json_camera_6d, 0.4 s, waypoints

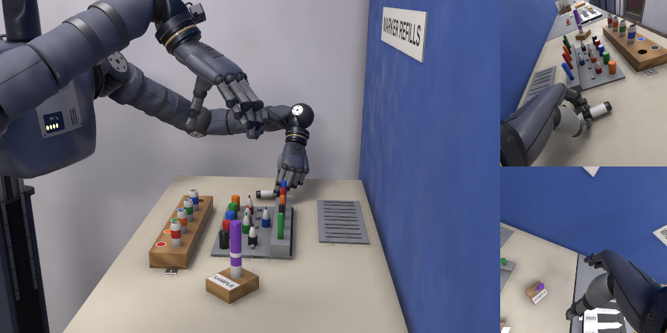R -43 -65 841, 0 95 31, 92 12 -38, 96, tips 15 -12 123, 21 106 124, 4 106 125, -13 107 122, -28 104 102. L 75 66 1417, -30 91 27, -7 -31 95, 16, tips 15 -32 125, 24 -63 126, 6 -63 126, -10 -40 61, -21 -39 55. Base. Camera 517, -1 -95 -31
{"right": {"position": [-0.043, -0.065, 0.841], "rotation": [0.395, -0.282, 0.874, 0.919, 0.116, -0.377], "gripper": 0.096, "thumb": [0.015, -0.012, 0.123], "index": [0.021, 0.106, 0.124], "middle": [0.004, 0.106, 0.125], "ring": [-0.013, 0.107, 0.122], "little": [-0.028, 0.104, 0.102]}, "left": {"position": [0.075, 0.066, 1.417], "rotation": [-0.951, -0.267, -0.157, -0.071, -0.307, 0.949], "gripper": 0.016, "thumb": [0.015, -0.032, 0.125], "index": [0.024, -0.063, 0.126], "middle": [0.006, -0.063, 0.126], "ring": [-0.010, -0.040, 0.061], "little": [-0.021, -0.039, 0.055]}, "base": [0.000, 0.000, 0.000]}

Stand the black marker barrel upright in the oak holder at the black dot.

{"right": {"position": [-0.043, -0.066, 0.840], "rotation": [0.394, -0.282, 0.874, 0.919, 0.116, -0.377], "gripper": 0.096, "thumb": [0.015, -0.012, 0.123], "index": [0.021, 0.106, 0.124], "middle": [0.004, 0.106, 0.125], "ring": [-0.013, 0.107, 0.122], "little": [-0.028, 0.104, 0.102]}, "left": {"position": [0.065, 0.042, 1.404], "rotation": [-0.983, -0.179, -0.029, 0.015, -0.237, 0.971], "gripper": 0.002, "thumb": [0.015, -0.038, 0.123], "index": [0.023, -0.059, 0.125], "middle": [0.006, -0.059, 0.124], "ring": [-0.010, -0.041, 0.059], "little": [-0.021, -0.040, 0.053]}, "base": [0.000, 0.000, 0.000]}
